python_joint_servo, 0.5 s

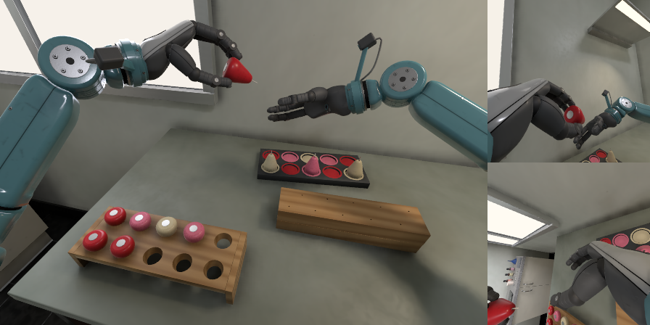R joints 75 61 -48 92 113 -53 85, 610 -222 233, 7 100 -4, 76 -8 -64, 66, tips 15 6 125, 21 87 125, 4 87 126. L joints 83 7 -40 75 94 -46 7, 592 -113 327, -16 -86 -48, -65 46 -61, 33, tips 15 -21 124, 24 -69 125, 6 -69 125. Torso joints 215. Base. Head -16 38. Camera 191 -24 441, 76 -22 -61, -28 -96 0
right.servo_j([1.314, 1.056, -0.832, 1.610, 1.965, -0.916, 1.489])
right.gripper.move(0.066)
right.move_thumb(0.015, 0.006, 0.125)
right.move_index(0.021, 0.087, 0.125)
right.move_middle(0.004, 0.087, 0.126)
left.servo_j([1.457, 0.126, -0.699, 1.304, 1.648, -0.797, 0.115])
left.gripper.move(0.033)
left.move_thumb(0.015, -0.021, 0.124)
left.move_index(0.024, -0.069, 0.125)
left.move_middle(0.006, -0.069, 0.125)
torso.move(0.215)
base.move(0.000, 0.000, 0.000)
head.move(-0.281, 0.662)

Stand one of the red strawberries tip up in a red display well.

right.servo_j([1.072, 1.099, -0.683, 1.752, 2.221, -0.650, 1.498])
right.gripper.move(0.067)
right.move_middle(0.004, 0.088, 0.126)
left.servo_j([1.457, 0.125, -0.701, 1.305, 1.643, -0.793, 0.118])
left.gripper.move(0.018)
left.move_thumb(0.015, -0.038, 0.120)
left.move_index(0.023, -0.060, 0.123)
left.move_middle(0.006, -0.061, 0.123)
head.move(-0.283, 0.660)
